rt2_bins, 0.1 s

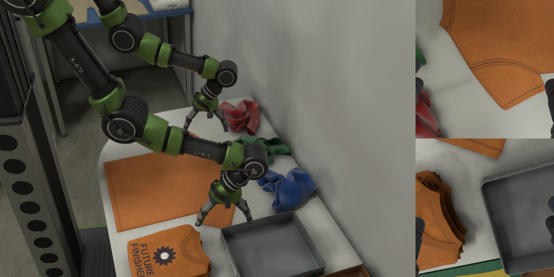R 481 -325 121, 0 0 -100, 100 0 0, 126, tips 0 -75 146, 12 74 147, -12 74 147. L 480 97 121, 0 0 -100, -100 0 0, 126, tips 0 75 145, 12 -74 147, -12 -74 147. Base. Camera 318 -1151 1152, 10 75 -65, 99 -13 0

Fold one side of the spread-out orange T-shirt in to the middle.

0 128 127 128 128 128 128 0 128 128 128 128 128 128 128 128 128 128 127 128 128 128 128 0 128 128 128 128 128 128 128 128 128 123 109 136
